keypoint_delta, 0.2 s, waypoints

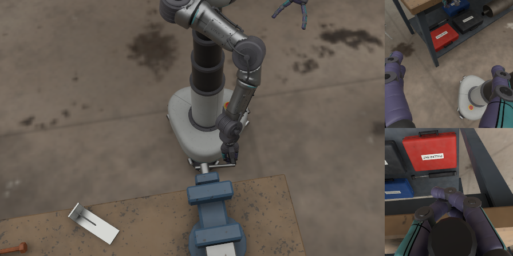R 90 1273 464, 7 94 -33, 99 -2 16, 0, tips 0 10 90, 8 -11 91, -8 -10 92. L 273 1041 844, -38 57 -73, -86 8 51, 83, tips 0 50 96, 8 -49 97, -8 -49 97. Camera 2137, -2 91 42, 100 3 0

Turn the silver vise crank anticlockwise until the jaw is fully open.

R463547494501501499501501499t500492504i500507504m500506503 L499500500
